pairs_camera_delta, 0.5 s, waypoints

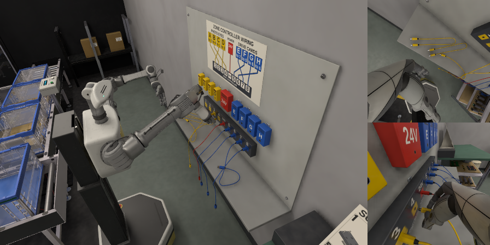R 201 -15 1524, 60 44 67, 34 61 -71, 0, tips 18 39 122, 19 61 123, 7 49 68, -11 47 60. L -165 -174 1689, 15 85 -51, -33 -44 -84, 104, tips 9 10 133, 25 -112 135, 6 -113 135, -11 -113 131. Base. Camera 1856, -10 -79 -60

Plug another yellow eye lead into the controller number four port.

R: position x=+7 y=-2 z=+2 rotation rx=-0.1 ry=+1.2 rz=+2.1 grip=-1 thumb thumb_x=+1 thumb_y=+22 thumb_z=-10 index index_x=+4 index_y=-20 index_z=-11 middle middle_x=+0 middle_y=+0 middle_z=+0 ring ring_x=+0 ring_y=-1 ring_z=+0 | L: position x=+0 y=+0 z=+0 index index_x=+0 index_y=+0 index_z=+0 middle middle_x=+0 middle_y=+0 middle_z=+0 | base forward=+0 left=+0 turn_left=+0.0
